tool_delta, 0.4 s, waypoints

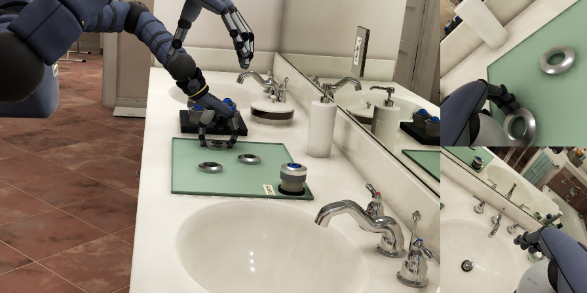R -7 162 1023, 0 100 0, 100 0 -1, 96, tips 15 -12 123, 21 106 124, 4 106 125, -13 107 122, -28 104 102. L 30 479 1599, 0 100 0, -98 1 -18, 54, tips 15 -10 124, 24 -80 125, 6 -79 125, -10 -40 66, -21 -39 60. Base. Camera 497, 2 29 96, 100 -8 0

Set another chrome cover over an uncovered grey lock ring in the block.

R500500500 L500501501499500500483t500491500i499504500m500504499r500500497l501500497 B500500500
